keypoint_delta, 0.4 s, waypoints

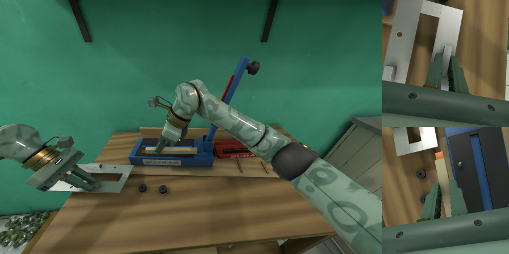R -106 299 320, -52 86 1, 3 0 100, 15. L -314 370 228, 57 82 -3, -4 -1 -100, 11. Base. Head 1 34. Camera 434, 0 56 83, 100 0 0

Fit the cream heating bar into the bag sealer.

R469515570500501515499501485 L500499500501501511500500489 B500500500
